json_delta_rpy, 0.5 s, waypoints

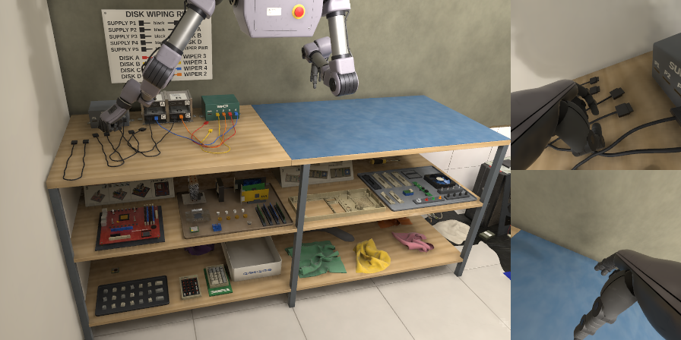R 321 -320 187, 0 0 -100, 94 -34 0, 96, tips 15 -12 123, 26 105 124, 5 106 125, -16 106 122, -40 102 103. L 251 639 31, 17 3 -99, 30 -95 2, 5, tips 15 -32 108, 22 -61 109, 5 -43 74, -11 -40 66, -27 -38 59. Base. Camera -1469 485 736, 85 -25 -47, -26 -96 3

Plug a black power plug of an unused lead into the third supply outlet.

{"right": {"position": {"x": -0.1, "y": -0.7, "z": 0.1}, "rotation": {"roll": -0.1, "pitch": 0.0, "yaw": 0.0}}, "left": {"position": {"x": 1.4, "y": 19.9, "z": -3.1}, "rotation": {"roll": 0.2, "pitch": 0.0, "yaw": 0.0}, "thumb": {"thumb_x": 0.0, "thumb_y": -0.2, "thumb_z": -0.1}, "index": {"index_x": 0.2, "index_y": -0.6, "index_z": -0.2}, "middle": {"middle_x": 0.0, "middle_y": 0.5, "middle_z": -0.7}, "ring": {"ring_x": -0.2, "ring_y": 0.0, "ring_z": 0.1}, "little": {"little_x": -0.1, "little_y": 0.0, "little_z": 0.1}}, "base": {"forward": 0.0, "left": -0.2, "turn_left": 0.0}}
